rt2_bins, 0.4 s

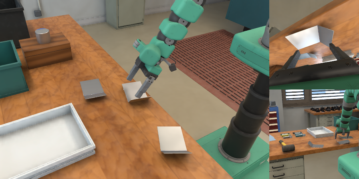R 684 -141 55, 51 -12 -85, 23 97 0, 101. Camera 1044 432 555, -42 -67 -61, -86 51 4

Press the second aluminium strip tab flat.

0 130 137 119 128 128 128 21
